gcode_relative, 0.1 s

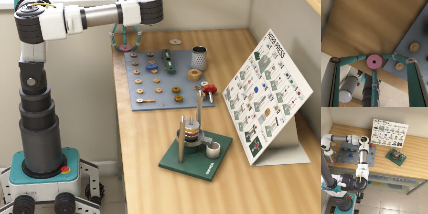R 378 182 17, 0 0 -100, 0 -100 0, 61, tips 0 -37 199, 32 19 200, -32 19 200. Base. Camera 272 -1814 1025, 11 83 -55, 99 -12 2

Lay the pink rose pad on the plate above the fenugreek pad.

G91 G1 X0.0 Y-0.4 Z-0.2 A0.0 B0.1 C0.2 S55.4
M100 (thumb) 0.0 2.6 0.0
M100 (index) -3.5 -2.2 -0.1
M100 (middle) 2.5 -1.5 0.0
